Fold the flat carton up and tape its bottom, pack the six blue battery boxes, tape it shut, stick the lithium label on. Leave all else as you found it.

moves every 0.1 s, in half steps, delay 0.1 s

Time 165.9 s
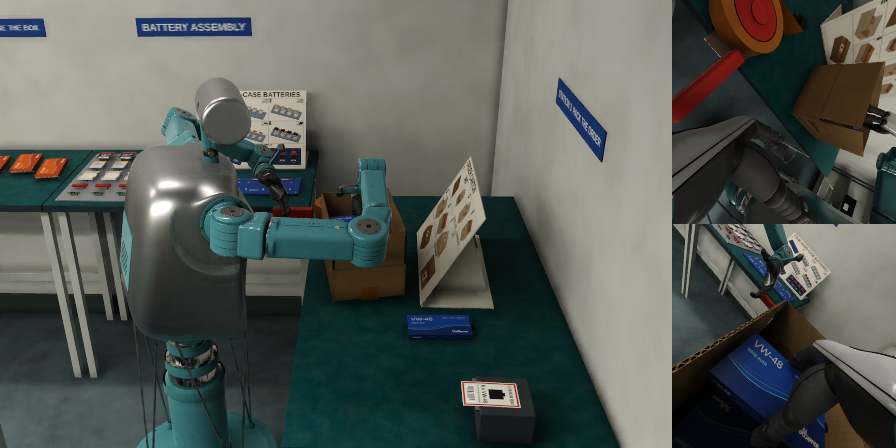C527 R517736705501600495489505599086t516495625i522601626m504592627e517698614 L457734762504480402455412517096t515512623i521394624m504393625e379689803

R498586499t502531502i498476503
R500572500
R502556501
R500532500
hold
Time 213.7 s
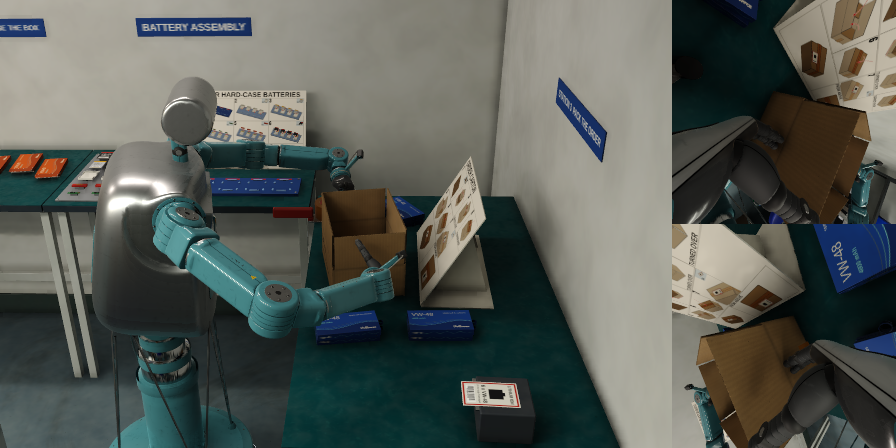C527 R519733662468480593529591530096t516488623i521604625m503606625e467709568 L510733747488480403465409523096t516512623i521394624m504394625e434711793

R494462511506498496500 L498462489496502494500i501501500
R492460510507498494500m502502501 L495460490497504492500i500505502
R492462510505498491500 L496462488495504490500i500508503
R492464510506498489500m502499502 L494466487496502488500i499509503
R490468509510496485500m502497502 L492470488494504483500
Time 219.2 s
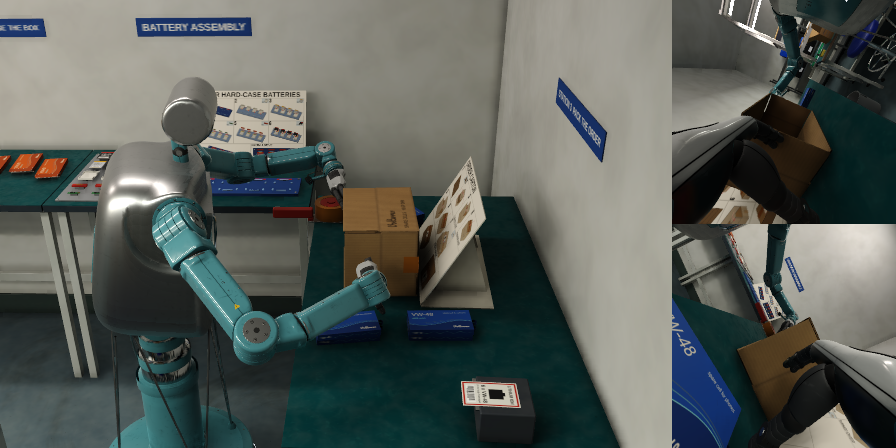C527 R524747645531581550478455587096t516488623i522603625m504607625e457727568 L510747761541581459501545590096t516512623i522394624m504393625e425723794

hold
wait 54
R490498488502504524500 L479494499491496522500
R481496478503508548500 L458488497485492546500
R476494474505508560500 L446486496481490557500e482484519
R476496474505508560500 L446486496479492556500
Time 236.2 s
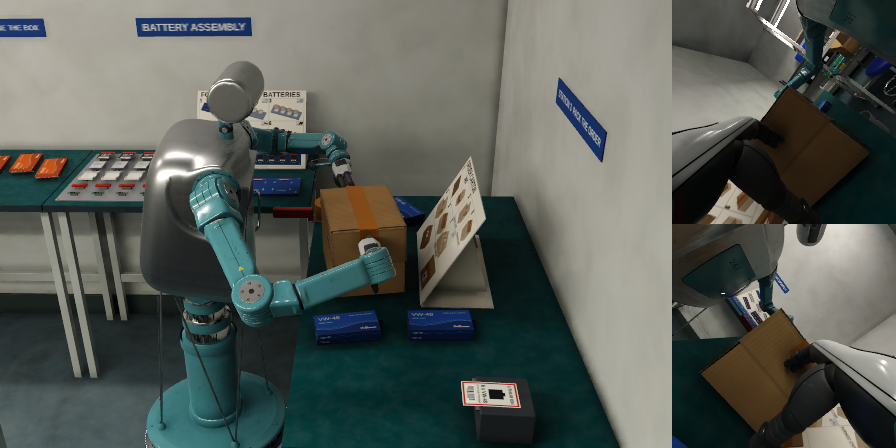C527 R522735651513585552488450586096t516488623i521605624m504607625e455721594 L511735753525584453491551586096t516512623i521396625m504393625e447720842

R497522514i501518490 L496522488
R498518510 L497518492i499492497
R500512500m500506499 L497510503i499495498
R500506489 L497504514i498498499m503486496
R503502482i501514492m500502500 L496502522i499501501
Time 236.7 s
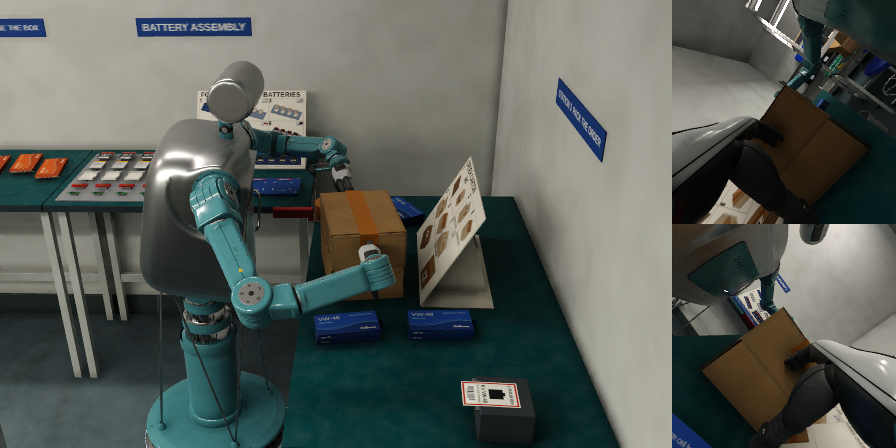C527 R522739651513584552488449585096t515488623i521609623m504610625e454722594 L511739754525584452492551586096t516512623i521392623m505389624e446721843

R503500475i501508495m500496501 L497502525m501494498
R504500474i500497501m500494501 L498500527i501502502m499507502
R502498477i499490505m500494501 L498500523i501502501m498513504
R502498488i499489505 Lm498513504
R502500494 L500502506
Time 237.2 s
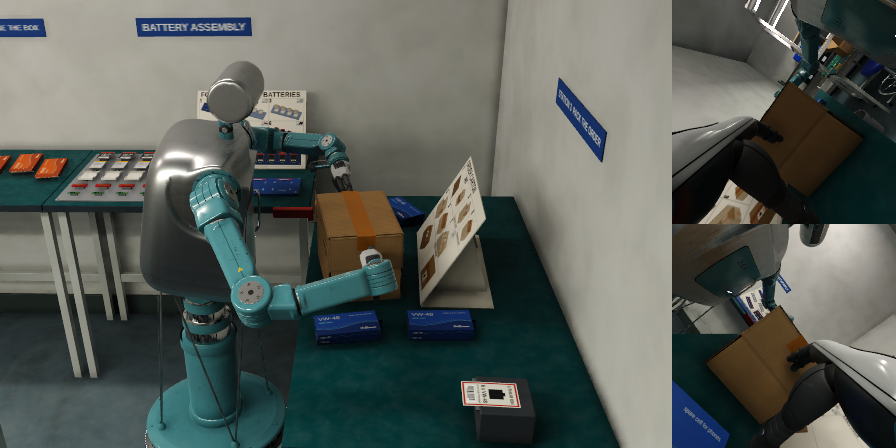C527 R523739645513585551488450586096t515487623i521611622m504607625e455721594 L510739760525585453492550586096t515512623i521395624m505388624e442718845

Ri500496501
hold
hold
hold
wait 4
R499500480
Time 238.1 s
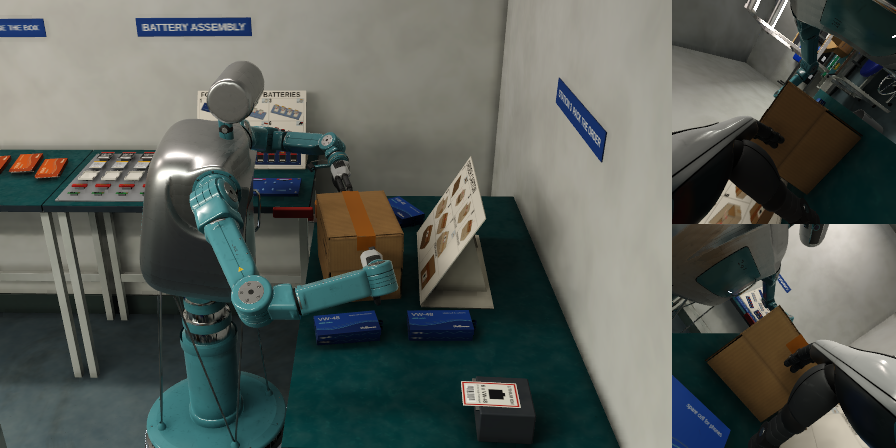C527 R523739644513585551488450586096t516488623i521606624m504606625e455721594 L510739760525585453492550586096t516512623i521396625m505393626e442718845

R496500464
R498500471
hold
L500500500
hold
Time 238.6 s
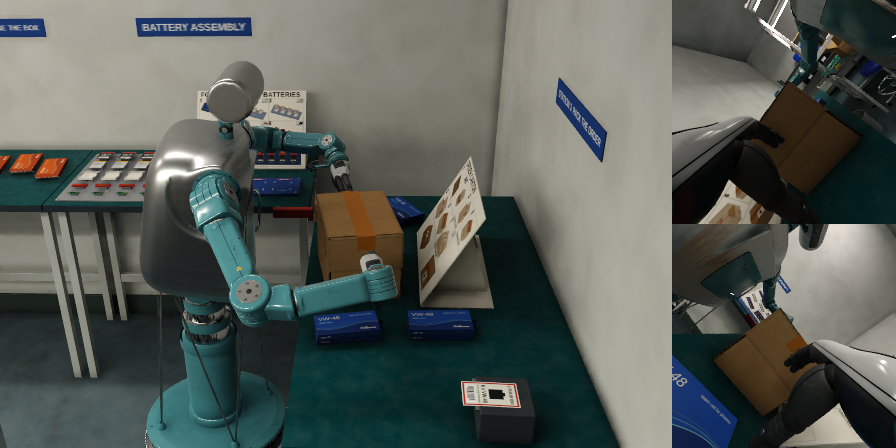C527 R523739639513585551488450586096t516488623i521606624m504606625e454720593 L510739760525585453492550586096t516512623i521396625m505393626e442718845

hold
hold
Rt513507502i501506498m500502500
Rt543533499i502515493m500514497
Rt559564483i504530481m500531490
Rt545587463i504529479m500539482
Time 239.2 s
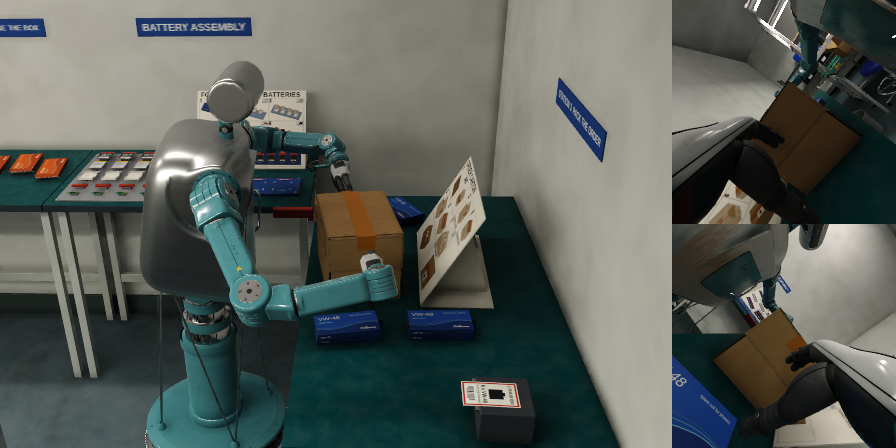C527 R523739639513585551488450586091t555514623i523620617m504621623e454720593 L510739760525585453492550586096t516512623i521396625m505393626e442718845

Rt502589452m500531481
Rm500517486
Ri501505495m500507492
Ri501504495
Rt494503499m500502498
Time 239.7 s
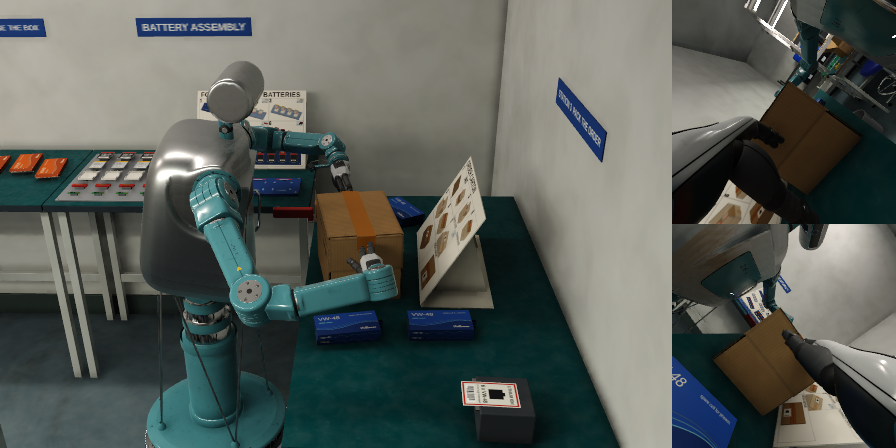C527 R523739639513585551488450586030t559602575i526643598m504652603e454720593 L510739760525585453492550586096t516512623i521396625m505393626e442718845

Ri501502497 Lt502499501i500497499
Ri500502497 Lt526483503i501491496m499495499
Rt500500499 Lt553453493i503475486m499483496
Ri500502497 Lt557424474i505468479m500467488
Lt528410455i505470478m500463480
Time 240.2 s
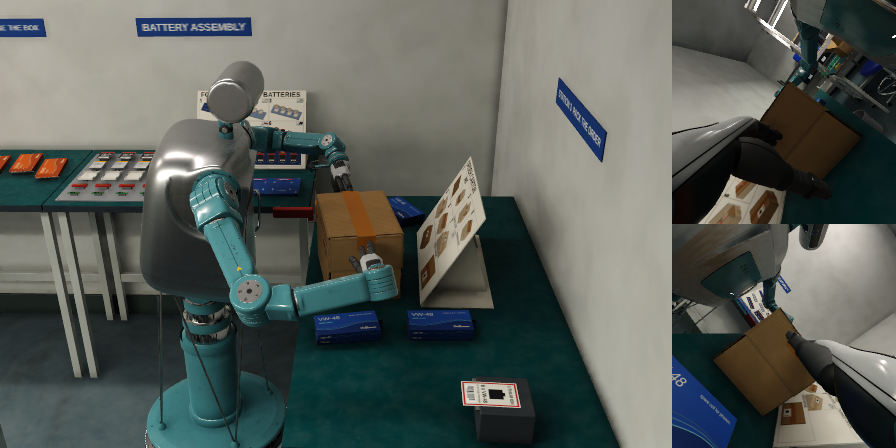C527 R523739639513585551488450586029t555604574i526641600m504654602e454720593 L510739760525585453492550586082t566473618i523377616m504376622e442718845

Lt490423456m501473482
Lt480455472i501493493m500486488
Lt487481487i500500499m500494495
Lt496495496i499513509m500504504
Lt501502502i498536513m500528515
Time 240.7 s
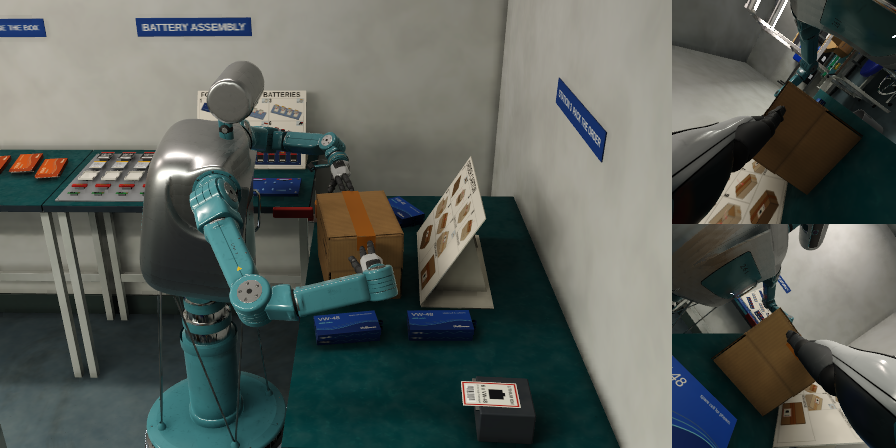C527 R523739639513585551488450586029t556604574i526641600m504654602e454720593 L510739760525585453492550586028t561399575i526363603m504349604e442718845

Lt504505504i497551505m500553514
Lt504505504i498544497m500556503
Lm500538495
hold
Li500504497m500507496
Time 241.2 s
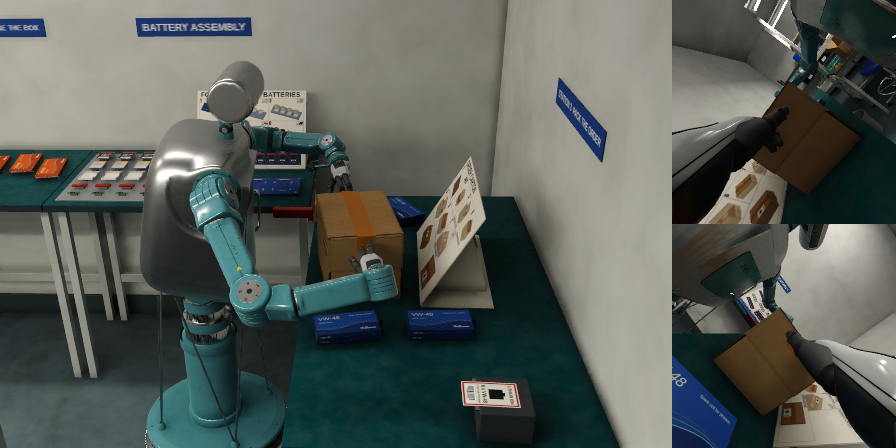C527 R523739639513585551488450586029t556604574i526641600m504654602e454720593 L510739760525585453492550586000t564403579i523417607m504412614e442718845

Lt500501501
R501496498494506504500 L501498503498498510500
R501484496481522516500e488466481 L506492513499488532500
R504472495471536525500 L509488523498480551500
R505468493469544527500 L507488526499476559500
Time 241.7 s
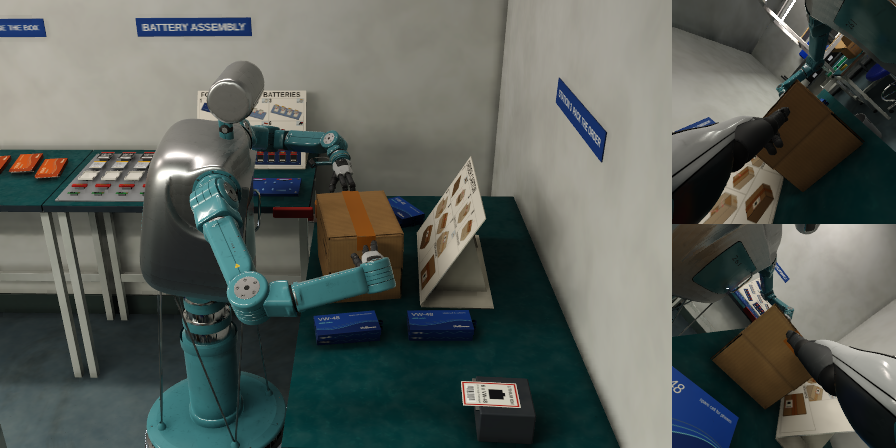C527 R523737639511590542500458591029t556604574i526641600m504654602e453717592 L510738762514588454480548585000t564404580i523420605m504416611e443717845

R505468491469546525500 L507490526498474561500
R505466491473550520500 L509488527499472559500
R506464496477554515500 L509490527500470558500
R506464500482558508500 L507490526500468558500
R509464505486560503500 L507490526500468558500
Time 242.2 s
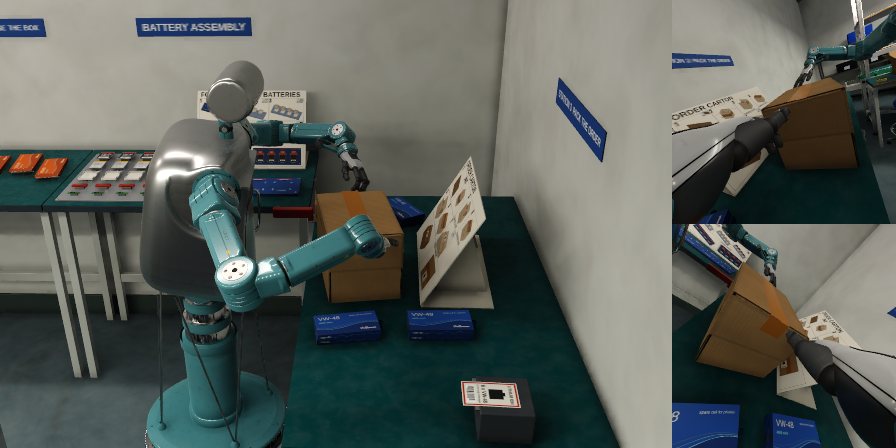C527 R525728636506599512552487584029t556604574i526641600m504654602e448703585 L511735769475583451435523572000t564404580i523420605m504416611e447711846

R509462510491560495500 L507490526500466556500
R511462517499558487500 L507492526501466554500
R511464521508556479500 L505492526501464554500
R513466527517552472500 L505492527501464554500
R515464529525544467500 L505492527502462552500
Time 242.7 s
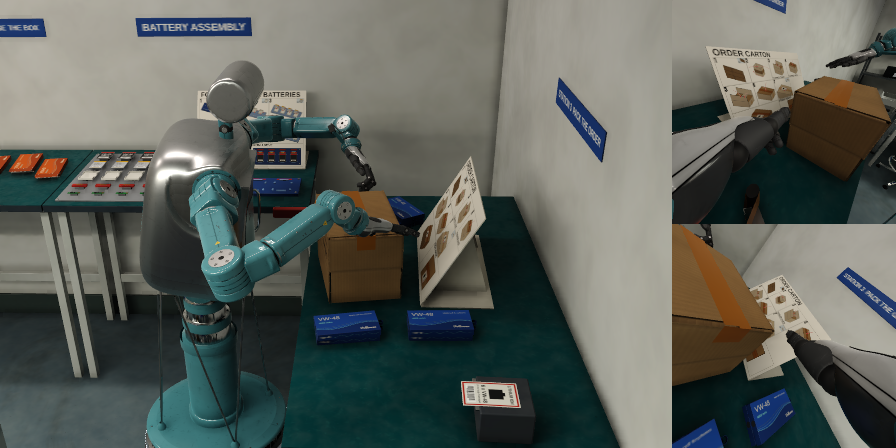C527 R528718640523597506585477547029t556604574i526641600m504654602e442696583 L512732776455565439413484547000t564404580i523420605m504416611e448708847

R511468528527530468500 L503492527502462552500e497476507
R504482517516514480500 L503492527504460551500
R502496505507504494500 L503492527504458551500
L501492526503456548500
L501490526504456546500
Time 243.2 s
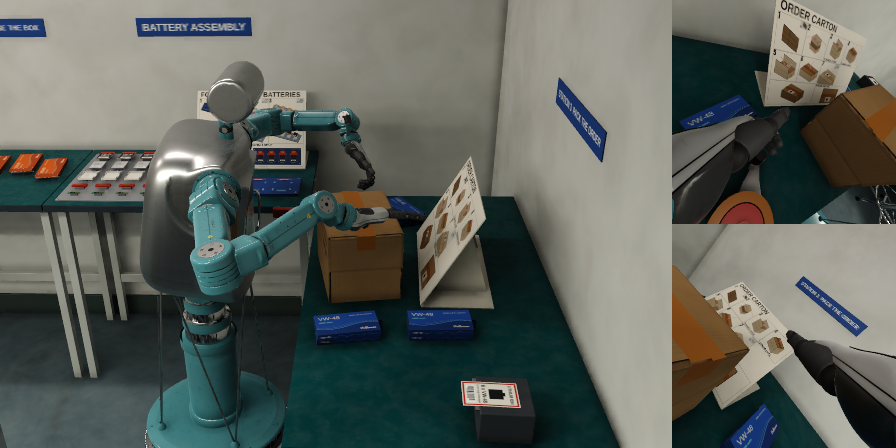C527 R530714644539591514586459531029t556604574i526641600m504654602e437692582 L512729783455545423419443514000t564404580i523420605m504416611e446702849

L498492527504456546500
L498492527504456546500
L499492525504454546500
L499490525504452544500
L497490525505452543500
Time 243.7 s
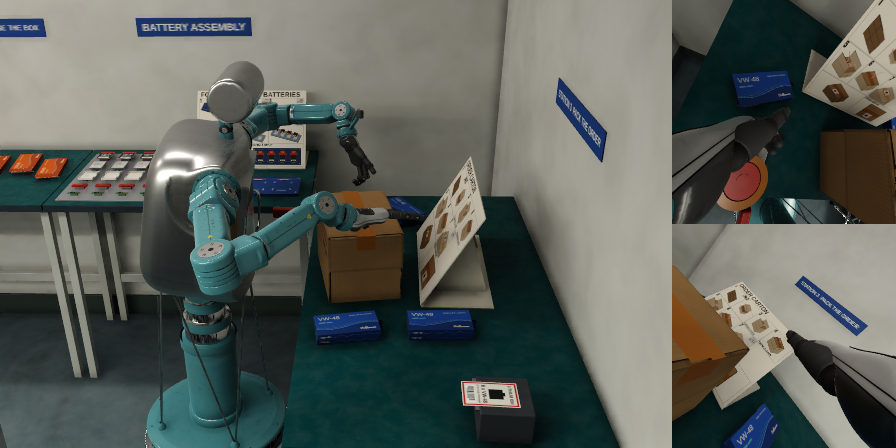C527 R530714644539591514586459531029t556604574i526641600m504654602e437692582 L513726789474532409451415483000t564404580i523420605m504416611e443698850

L497490525505452543500
L497488525505452543500
L498488523506450541500
L498488523506450541500
L497490518506456534500
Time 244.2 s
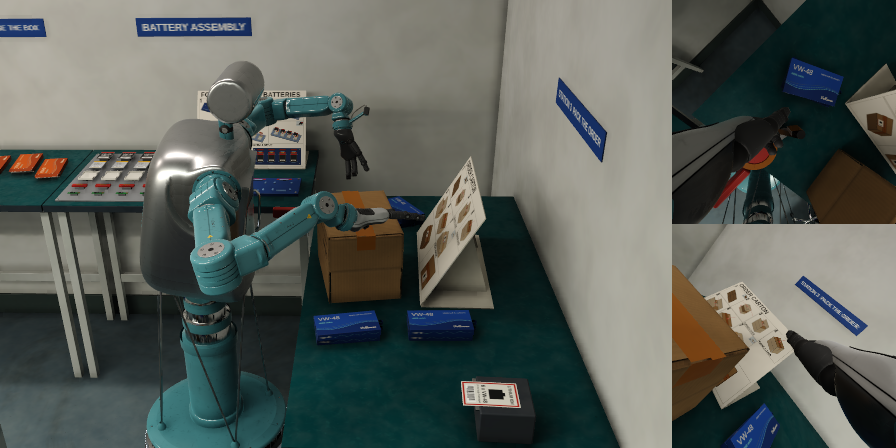C527 R530714644539591514586459531029t556604574i526641600m504654602e437692582 L513723795505533406498406467000t564404580i523420605m504416611e440695851

L498494510503476520500
hold
L502500501500500500500
hold
B500499500
B497495502
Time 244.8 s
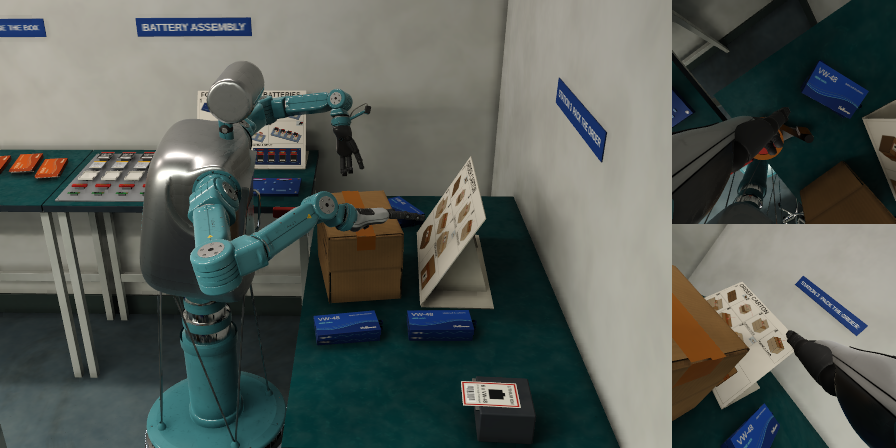C527 R530714644539591514586459531029t556604574i526641600m504654602e437692582 L513722797512535407509407466000t564404580i523420605m504416611e440694851

B491487506
B484476510
B478466514
B473457517
B470451519
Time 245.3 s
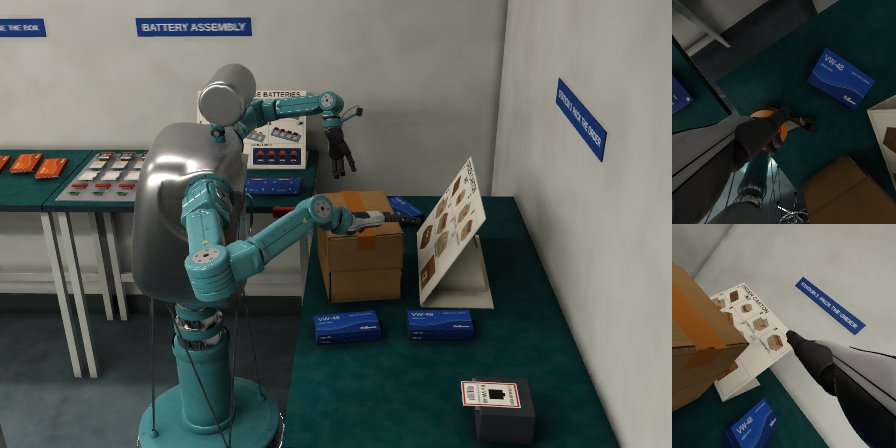C527 R525714637538591515585459534029t556604574i526641600m504654602e434692568 L503722788515535408510406466000t564404580i523420605m504416611e425694837

B468448521
B467447522
B468449521
B470453519
B474459517
